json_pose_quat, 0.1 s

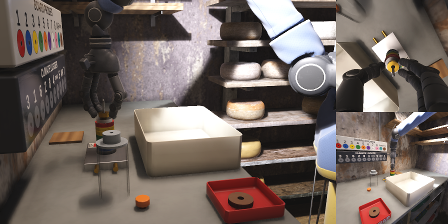R 527 -728 1012, 0 0 -100, 8 -100 0, 34, tips 0 -29 177, 15 28 179, -15 27 178. Base. Camera 1162 -108 1222, -82 -52 -24, -53 85 -1
{"arm": {"position": [0.527, -0.728, 1.012], "rotation": [0.001, 0.999, 0.038, -0.002], "gripper": 0.034, "thumb": [0.000, -0.029, 0.177], "index": [0.015, 0.028, 0.179], "middle": [-0.015, 0.027, 0.178]}, "base": [0.000, 0.000, 0.000]}

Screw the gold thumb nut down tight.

{"arm": {"position": [0.527, -0.728, 1.011], "rotation": [0.000, 0.999, 0.035, -0.003], "gripper": 0.033, "thumb": [0.000, -0.027, 0.177], "index": [0.015, 0.025, 0.179], "middle": [-0.015, 0.025, 0.178]}}
